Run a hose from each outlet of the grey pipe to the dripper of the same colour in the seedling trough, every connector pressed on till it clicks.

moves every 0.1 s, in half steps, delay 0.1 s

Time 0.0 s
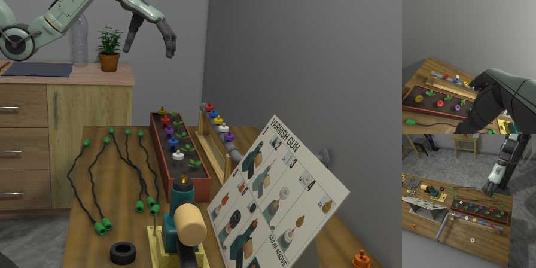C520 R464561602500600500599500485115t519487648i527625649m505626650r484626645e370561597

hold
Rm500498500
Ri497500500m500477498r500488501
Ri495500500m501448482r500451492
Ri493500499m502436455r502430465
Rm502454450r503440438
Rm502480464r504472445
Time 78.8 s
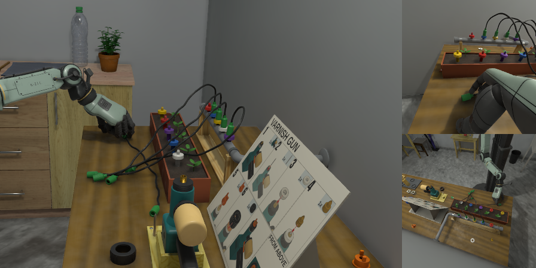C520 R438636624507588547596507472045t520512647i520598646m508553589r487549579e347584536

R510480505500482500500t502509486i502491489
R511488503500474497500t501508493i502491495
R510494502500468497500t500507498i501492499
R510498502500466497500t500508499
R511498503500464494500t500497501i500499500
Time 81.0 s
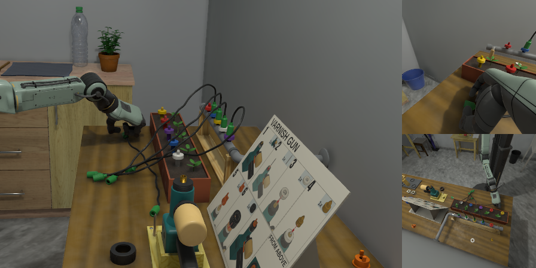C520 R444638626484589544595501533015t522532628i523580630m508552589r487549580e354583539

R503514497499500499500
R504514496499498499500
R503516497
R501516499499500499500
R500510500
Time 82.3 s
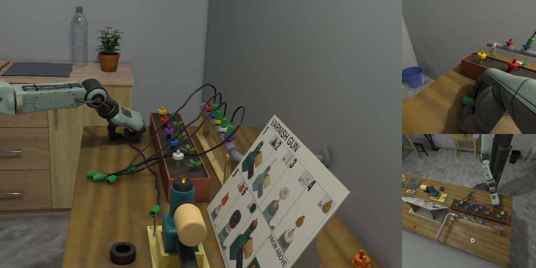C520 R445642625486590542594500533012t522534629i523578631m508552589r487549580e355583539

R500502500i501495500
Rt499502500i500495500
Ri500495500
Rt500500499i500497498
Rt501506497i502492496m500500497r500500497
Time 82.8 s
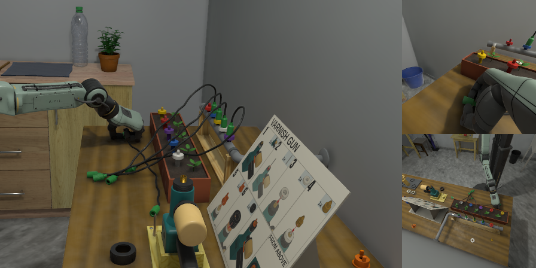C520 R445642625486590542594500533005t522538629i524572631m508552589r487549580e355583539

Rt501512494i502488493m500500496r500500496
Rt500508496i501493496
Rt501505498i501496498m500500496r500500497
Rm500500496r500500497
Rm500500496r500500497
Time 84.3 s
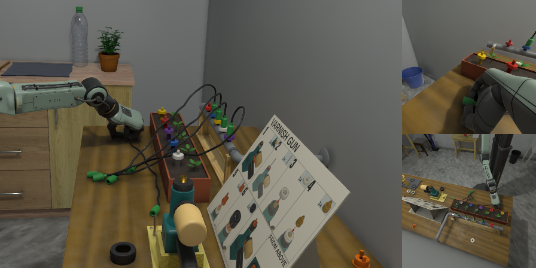C520 R445641625486590542594500533005t522538628i525570631m508554576r487551568e355583539

R491456520
R483444541499498499500
R474442560499494496500t502508497i501493496r500501500
R467448575496492493500t502510496i501491495
R462452585496490490500t502512495i502490494
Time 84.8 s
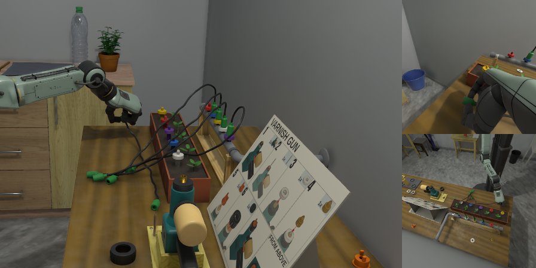C520 R441629634486590541594498535005t522538628i525570631m508554576r487551567e355582541

R459454588496486487500t502513495i502488494
R459448579496484484500t502514494i502487493
R458432570495484483500t502516493i503486492
R457420554495484483500
R457412536495484483500
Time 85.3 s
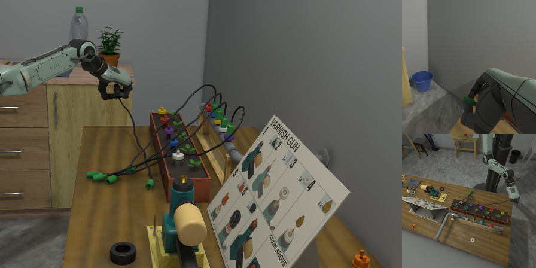C520 R430614656494593535588488547004t522539628i524570630m508554576r487552567e358581551

R460406521495484483500
R463402510493484484500
R466400499492486483500
R468400492492486483500
R468400489492486483500
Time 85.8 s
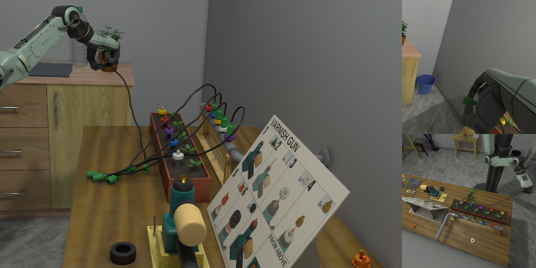C520 R420588661506595529577477559003t522540628i526570630m508554576r487552567e357579556

R469400488492486483500
R472400485491486481500
R475400482491486481500
R487402477491486481500
R504404469491488481500
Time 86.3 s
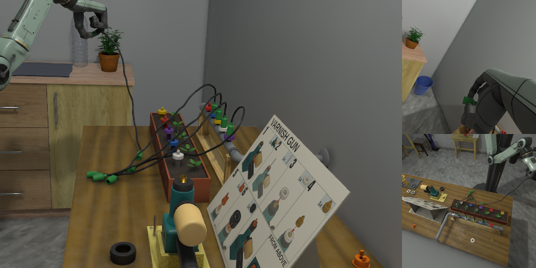C520 R412560657520595524564469571003t522540628i526570630m508554576r487552567e359576565

R529418461491488481500
R558440454491488481500
R578468449491488481500
R589490452489490480500t504515493
R592504455489490480500
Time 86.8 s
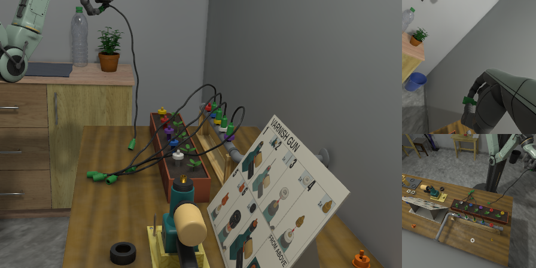C520 R423541646535592519548465580003t522540628i526570630m508554576r487552567e369572571

R592514457491490479500
R590518459491490479500
R590518459491490479500
R590518459491492479500
R590520459491492479500
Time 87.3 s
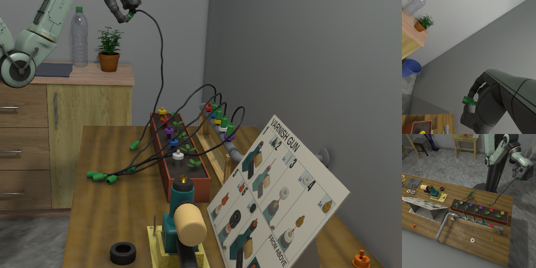C520 R449543633551585515533465588004t523539628i526570630m508554576r487552567e377573562

R593518462488492478500
R594518463488492478500
R594516469489492477500
R597514475489494477500
R598512482489494477500
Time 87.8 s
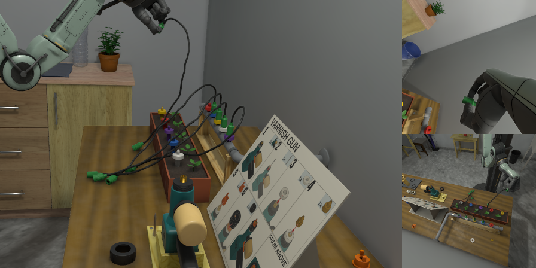C520 R476548623566575511519470594004t524539628i526570630m508554576r487552567e384572555

R599510492488494478500
R599512503488494478500
R596520514488494478500
R581540519488494478500
R562568519489494477500
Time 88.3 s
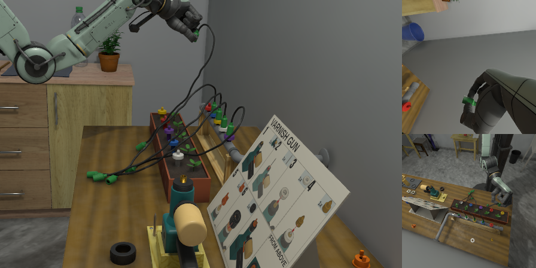C520 R505552621579561507508479597004t524539628i526570630m508554576r487552567e395566555

R541590514489494477500
R522602509489496480500
R510606507489496483500
R501608507490496487500
R498600504495498491500
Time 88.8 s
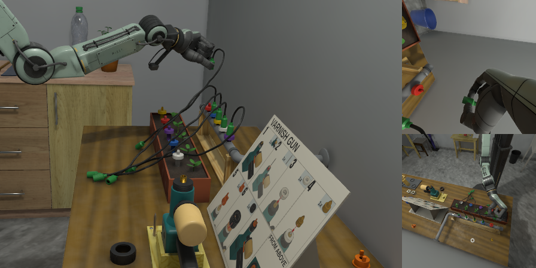C520 R517576623588547505501489599004t524539628i526570630m508554576r487552567e393567554

R497590503499498496500
R499572501
R500550500
R500530500
R499512501t502514494i501487494
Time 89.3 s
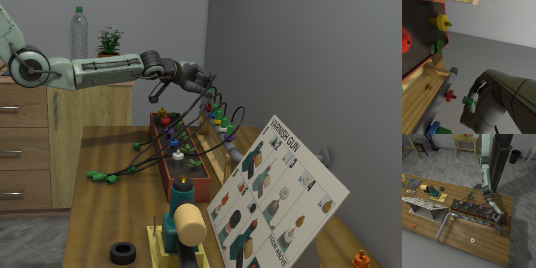C520 R517598624590543505499491600004t524539628i526570630m508554576r487552567e390569553

R499502501t502512494i501489494
Rt502508497i501493497m500500499r500500499
Rt501506497i501494497
hold
hold
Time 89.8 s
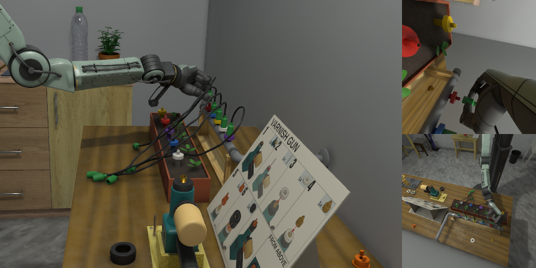C520 R517599624590543505499491600004t525539628i525570631m508554575r487552567e390569553

R500500500496500498500
R501502501490500501500
R501506501490500501500
R501510499
R500512497
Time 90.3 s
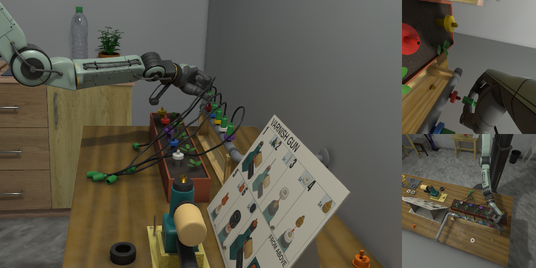C520 R517600624590543503499496600005t524539628i524570631m508554575r487552566e391568554

R499510499
R499510499
R500512500
R500514500499500501500
R500516500t501508497i502492496m500500501r500500501
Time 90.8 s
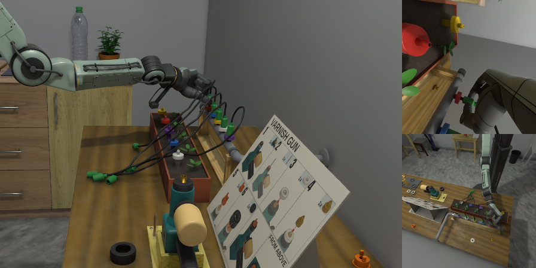C520 R517603624590543503499497600005t524539628i524570631m508554575r487552566e391568554

R499518499t501510496i502490495
R499522499t502511496i502488494
R499524499t502513495i502487493
R499526499t503514494i503486492
R499530499t504514494i503485492
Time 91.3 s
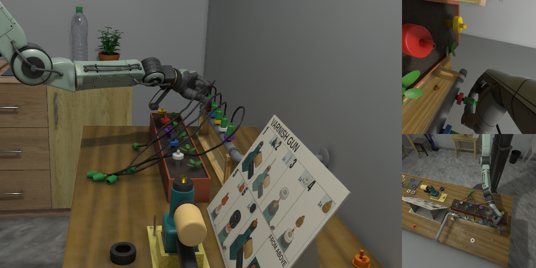C520 R517604624590543502499497600004t522540627i524570630m508554576r487552567e392567555

R500532497
R500536497t504514494
R499534499
R497536497
R499540499
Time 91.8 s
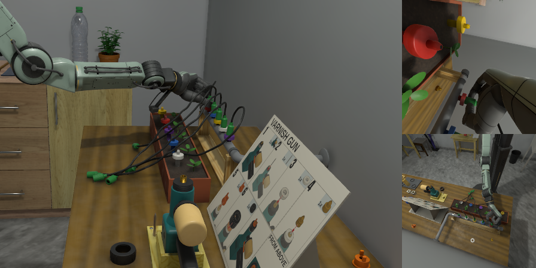C520 R517606624590543502499496600003t520540626i524570630m508554576r487552567e392567555

R499544499
R504504502499500501500
hold
hold
hold
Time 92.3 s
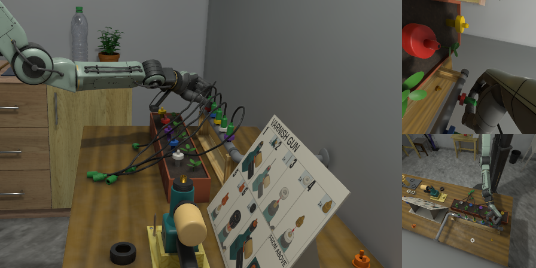C520 R518606624590544502499496600003t521540626i524570630m508554576r487552567e392567555

hold
hold
R503506500
hold
hold
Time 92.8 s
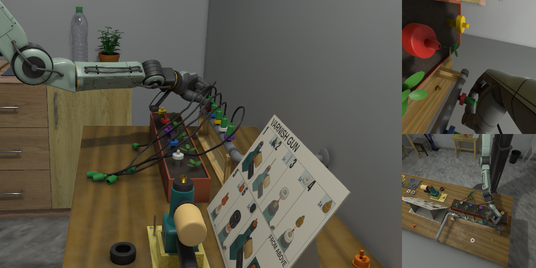C520 R518605624590543502499496600003t521540626i524570630m508554576r487552567e392567555

R501502501t502514495
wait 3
Rt501509497i502491496
R503504500t500502499i500498499
R504504502t500499500i499500500
Ri500501500
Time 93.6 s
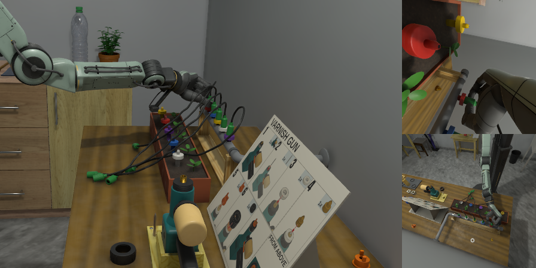C520 R518605624590543502499496600004t521539627i524571630m508554576r487552567e392567555

R504504502t500499500
Rt500499500i500501500
Rt500495500i499504499
Rt502491503i499510500m500499505r500498505
Rt503490503m500498509r500497508
Rt501497502i499505501m500498509r500497508
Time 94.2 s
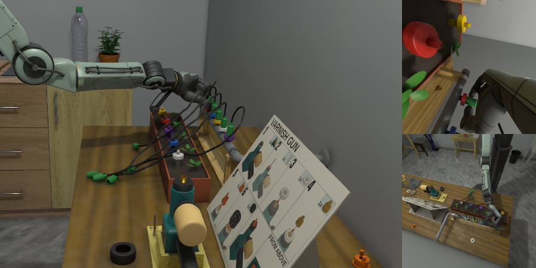C520 R518606624590543502499497600015t521532628i523578630m508553579r487550570e392567555

Rt500502500m500500507r500499507
Ri500499500m500500505
R493496498r500500503
R476492498m499500503
R458488496r500500501
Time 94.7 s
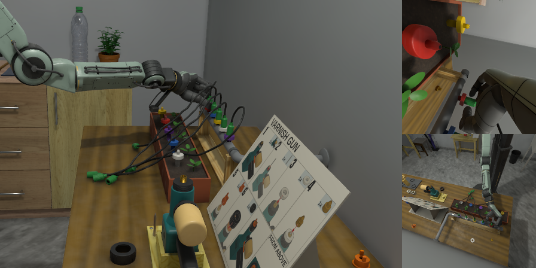C520 R517605624590543502499497600016t522532628i523580631m508552589r487548579e392568555

R437486488501500501500
R427486481505504506500
R434490477509512516500
R447492479515516524500t500497500i499503500
R459494483515518527500t500493501i499506500
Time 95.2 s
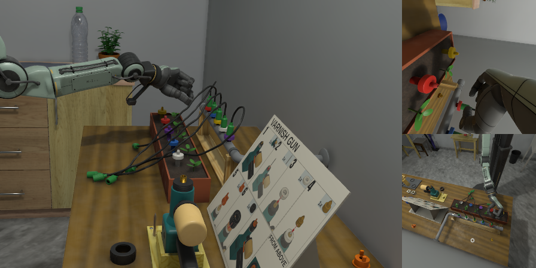C520 R500602620586551500505491599015t522532628i523581631m507552590r487548580e377576549

R465498483516518529500t500491501i499509501
R467498482516518529500t496490507i498508505
R465498481516518529500t496490512i498508510
R465498481516518529500t498489515i498511516
R467500479515518527500t501492512i499507513
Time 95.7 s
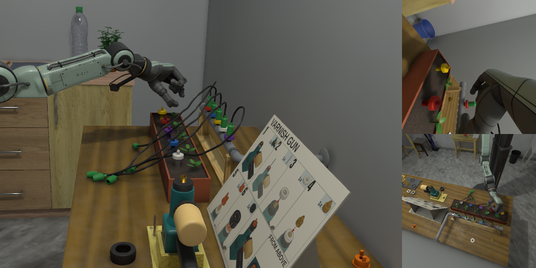C520 R489602615569572497526480594036t518518638i520594639m507552590r487548580e371578546

R467500479515518527500t503495507
R467502479516518529500i500503502
R468502478516518529500i500503501
R468504478515518527500t501499501
R467504479515518527500t500498500
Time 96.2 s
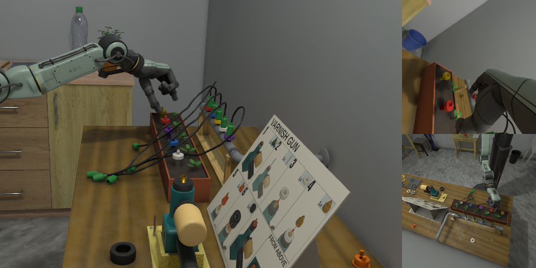C520 R478603609547588499548475584047t521511648i520603650m507552590r487548580e367580543

R468504481516518529500t498499500
R468506481516516529500
R467510479515516527500
R467512479515518527500
R468512481516518529500
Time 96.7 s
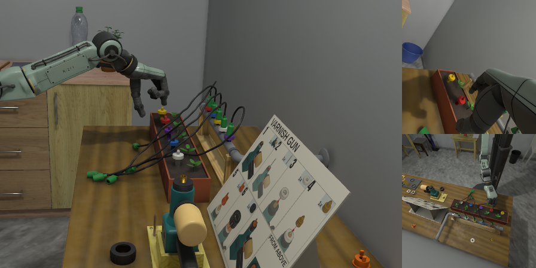C520 R468606604522597508567478571049t520510648i520603650m507552590r487548580e364581540

R468514481516518529500
R468518481516518529500
R471522481515516527500
R472524482515516527500
R474528484516518529500
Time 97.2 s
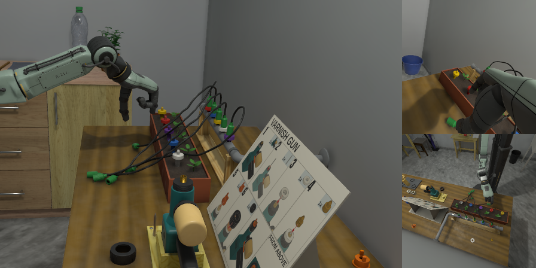C520 R458611599499598522583489555049t520510648i520603650m507552590r487548580e359582537

R476532484516518529500
R481534485516518526500
R483540488515516524500
R487550493511512520500
R495552494508508514500
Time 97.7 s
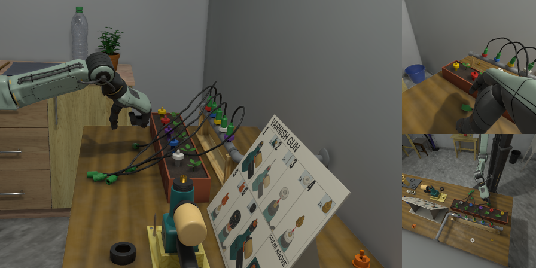C520 R451620596480590539591504540049t520510648i520603650m507552590r487548580e356583534

R499544499
R503530500
R501514501
hold
hold
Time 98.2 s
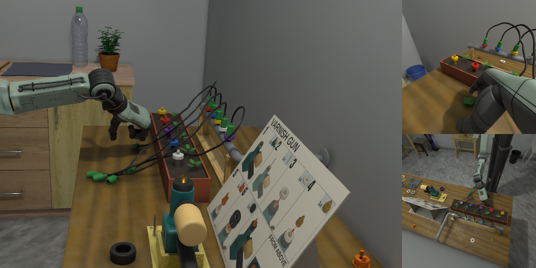C520 R451629596476588541592507538049t520510648i520603650m507552590r487548580e355583534

hold
hold
R504510502
R507522502
R506530503
R503530500
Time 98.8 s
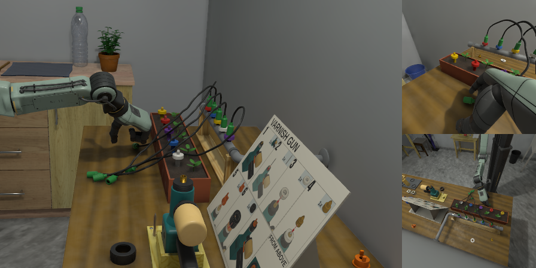C520 R452632596477588541592507538049t520510648i520603650m507552590r487548580e356583534

R486522494
R471512486
R466504485
R471502486
R479500492
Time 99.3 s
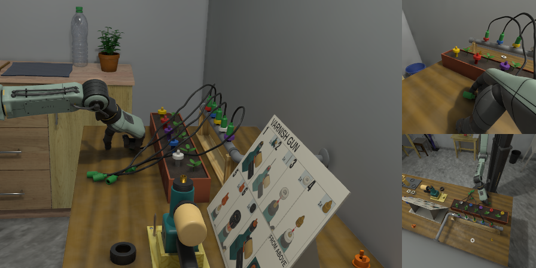C520 R446636594477588541592506538049t520510648i520603650m507552590r487548580e351583533

R487500495t500501499i500498499
R494494497t500505494i500495493
R500486500t501509486i501492488
R506478503497498497500t502511482i502491484
R510478507495494494500t502509486i502491487
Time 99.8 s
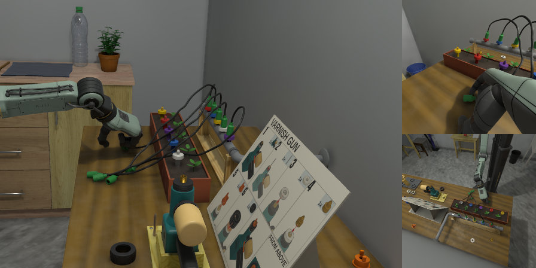C520 R444634593477588541592506538036t520518639i520595640m507552590r487548580e348584532

R511486509492488491500t502508493i502491493
R512494510488484487500t500507498i501491498
R512498510488484487500t500506500i501495500
R510502510490486490500t499499501i500499499
R507504507495490491500t500503498i501493497m501500497r500500498
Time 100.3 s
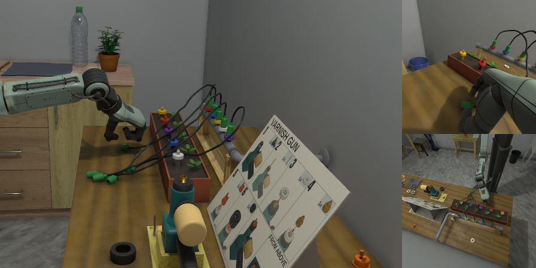C520 R448632595482594530587501549019t522529629i523582631m507552590r487548580e352583533

R505504506496494493500t500500499i500498500m501500500r500500501
R503508503t501504500r500500501
R501514501t501505499i501497499m500500499r500500499
R501516499t500500501i500501500m499500500r500500499
R501516499t500500501r500500501
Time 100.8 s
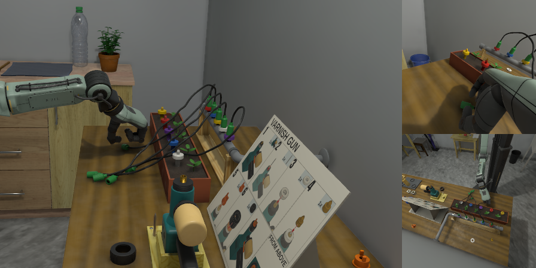C520 R449635596484595526585500552013t523533628i524578629m508552588r487549579e353583534

R500516500t500499501m500500501r500500501
R500514500
R500508500
hold
R500500500
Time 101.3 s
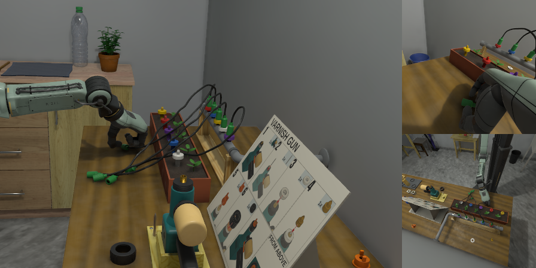C520 R449638596484595526585499552015t522533629i523581630m508552589r487548580e353583534

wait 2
R501508501497494500500
R504516504496488498500
R503518503496492498500
R501516501
R500508500
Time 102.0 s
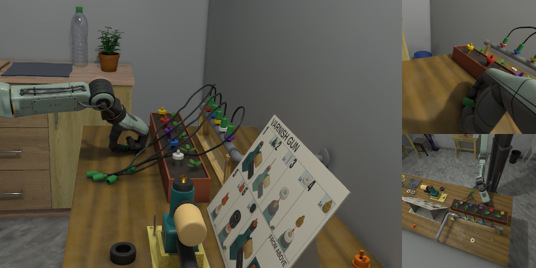C520 R450642596484596523582500557015t522533629i523581630m508552589r487548580e355583535

hold
R500500500
hold
hold
hold
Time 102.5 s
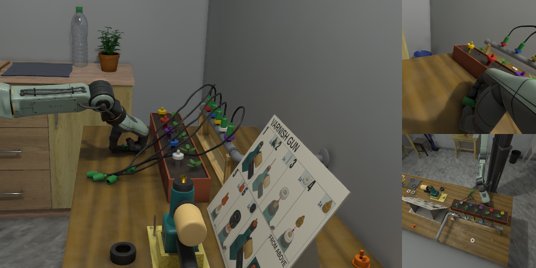C520 R450642597484596523582500557015t522533629i523581630m508552589r487548580e355583535

hold
Rt500504500i500497501
Rt500505500i500496501
Ri501495500
Ri501494500
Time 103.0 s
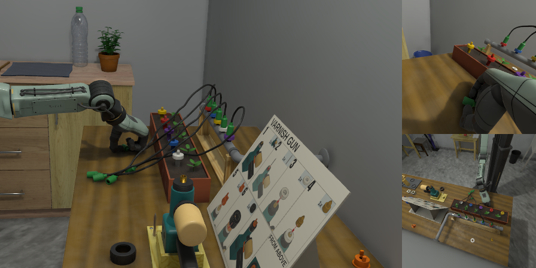C520 R450642597484596523582500557010t522536629i523578631m508552589r487548580e355583535

Rt500496500i501494500
Rt500496500i501495500
Ri501495500
Ri500495500
Ri500495500
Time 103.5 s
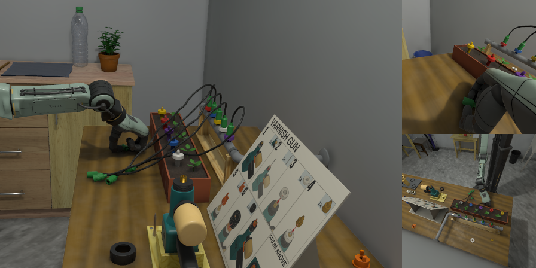C520 R450642597484596523582500557008t522533629i525570631m508552589r487548580e355583535

Rt500503499i500497498
Rt501510496i502492495m500500497r500500497
Rt501516494i502487492m500500496r500500496
Rt501517493i503485491
Rm500500496r500500497
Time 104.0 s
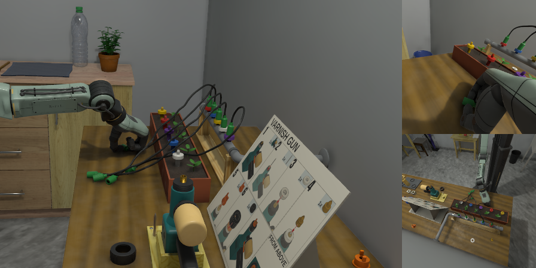C520 R450642597484596523582500557004t522537628i525567630m508552586r487549577e355583535

Rm500500496r500500497
Ri503484491m500500496r500500497
Rm500500496r500501497
Rt502515493m500500496r500501497
Rt502516493i502483491r500501497
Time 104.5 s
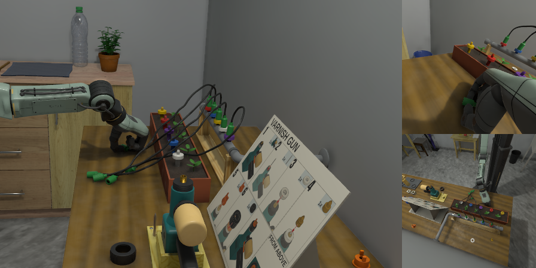C520 R450642597484596523582500557003t522537628i526567631m508552580r487549572e355583535

Rm500501497r500501497
R500498500
R500498500
R500494500t503517492i503483490m500501499r500502498
R500490500
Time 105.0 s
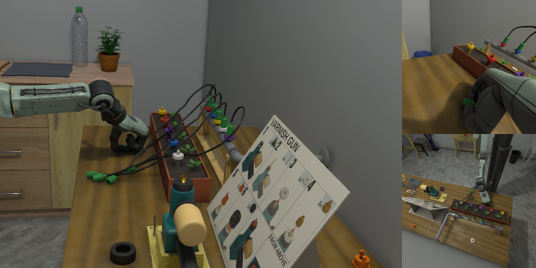C520 R450642597484596523582500557004t521537629i525567631m508553576r487550569e355583535

R500482500
R500470500
R501458501496496493500
R504452502489494486500
R507450504485492478500
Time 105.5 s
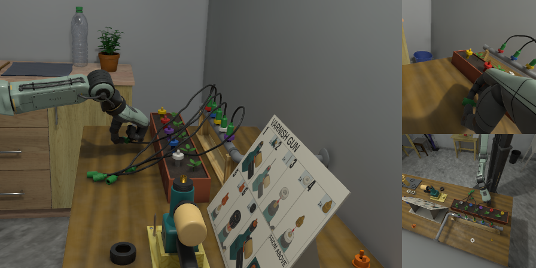C520 R450634597487597520581498558004t521537629i525567631m508554576r487552567e355583535

R507454507484490474500
R505458509482490473500
R507458507480490473500
R508458509480490473500
R510460510481490471500
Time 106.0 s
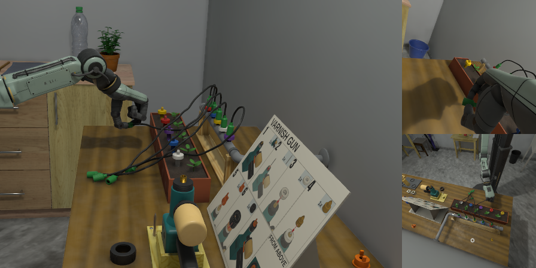C520 R453621598511599503574490566004t521537629i525567631m508554576r487552567e352583535

R512460510481490471500
R512460510481490471500
R512462510481490471500
R514464512481490471500
R515468513481488471500
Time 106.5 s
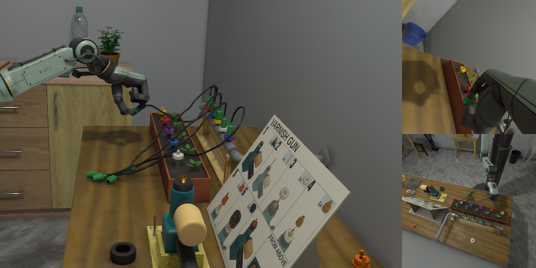C520 R458610600538591487564484575004t521537629i525567631m508554576r487552567e350583536

R519470515481488471500
R524474516481490471500
R525480518481490471500
R528488518481490471500
R529494519481490471500
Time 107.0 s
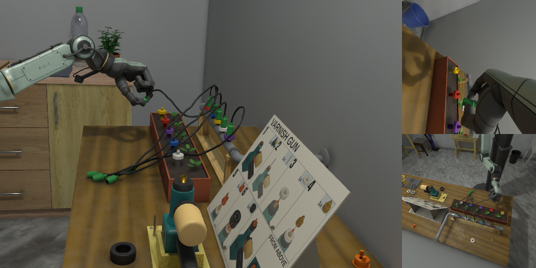C520 R465602604563574476551484585004t521537629i525567631m508554576r487552567e351583537

R529498519481490471500
R528502518482490473500
R528504518482490473500
R528506518482490470500
R529516516484490474500
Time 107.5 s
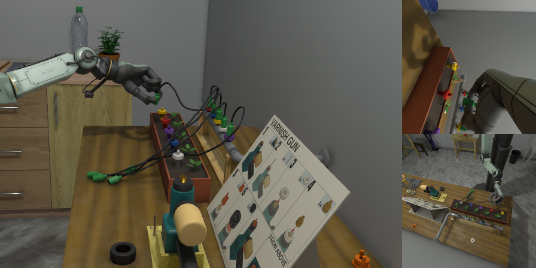C520 R474601609582549471539488591004t521537629i525567631m508554576r487552567e353583540

R531528515486492480500
R527534511492494486500
R515532505
R507522499
R503510497
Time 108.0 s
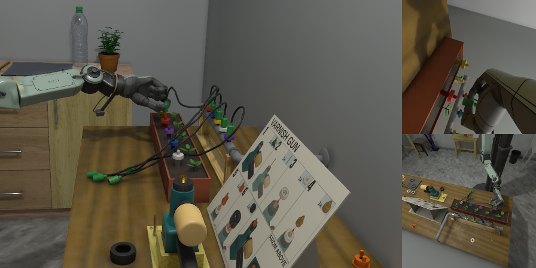C520 R481608612590535472533491594004t522537629i525567631m508554576r487552567e356582542

hold
hold
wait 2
R500502500501500499500
R500506503507500496500
R498510504509500495500
